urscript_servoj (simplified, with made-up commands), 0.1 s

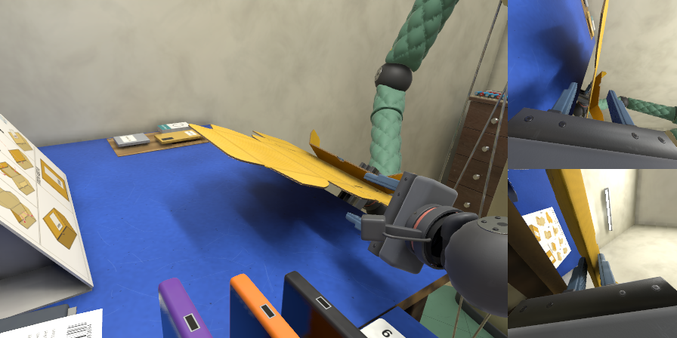R joints 5 23 -62 78 -123 -86 52, 552 -95 848, 77 -2 64, -64 -12 76, 21. L joints 17 36 -37 85 121 -66 148, 667 143 909, -6 -98 -20, -45 -15 88, 55. Torso joints 945. Base. Camera 980 497 1145, -32 -86 -40, -94 34 3
right: servoj([0.0911, 0.4084, -1.0762, 1.3680, -2.1451, -1.5061, 0.9005])
right: rq_move(207)
left: servoj([0.2914, 0.6242, -0.6477, 1.4842, 2.1102, -1.1502, 2.5788])
left: rq_move(126)
set_torso([0.945])
set_base([0.000, 0.000, 0.0000])

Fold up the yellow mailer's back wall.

right: servoj([0.0917, 0.4083, -1.0774, 1.3662, -2.1474, -1.5081, 0.9028])
right: rq_move(212)
left: servoj([0.2803, 0.5759, -0.6305, 1.4186, 2.2059, -1.1823, 2.6356])
set_base([0.000, 0.000, -0.0004])
